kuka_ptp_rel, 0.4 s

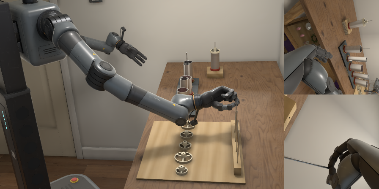R joints 0 63 -21 52 -82 -46 90, 508 -763 163, 20 -98 -1, 93 19 33, 0, tips 17 37 107, 24 50 109, 6 43 71, -13 40 64. L joints 42 34 -49 39 -43 67 -161, 632 95 137, -33 -94 3, -68 26 68, 96, tips 17 13 122, 29 -106 123, 6 -107 125, -18 -107 121. Torso joints 680. Base. Camera -513 -1656 821, 50 76 -41, 81 -58 -8

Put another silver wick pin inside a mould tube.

R: PTP_REL {A1 -6.34, A2 3.34, A3 7.28, A4 14.13, A5 9.96, A6 1.08, A7 -13.54}
R: SET_middle({middle_x 0.0, middle_y 0.1, middle_z -3.4})
R: SET_ring({ring_x -0.1, ring_y 0.0, ring_z -3.4})
L: PTP_REL {A1 0.09, A2 -0.09, A3 -0.03, A4 -0.23, A5 0.03, A6 0.09, A7 -0.05}
